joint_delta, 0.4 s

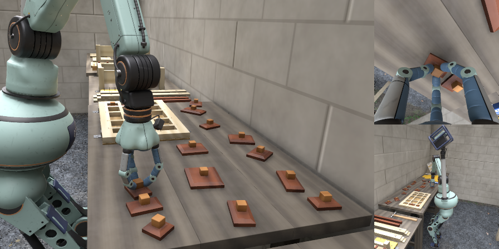R joints 59 39 107 13 30 3, 221 -423 30, 0 -1 -100, 28 -96 1, 18, tips 0 -15 145, 16 8 146, -16 8 146. Torso joints 270. Base. Camera 129 -1072 388, 29 90 -32, 96 -29 4

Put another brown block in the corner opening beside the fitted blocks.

R501495501498504501482t500519490i476487484m524487484 B500500500
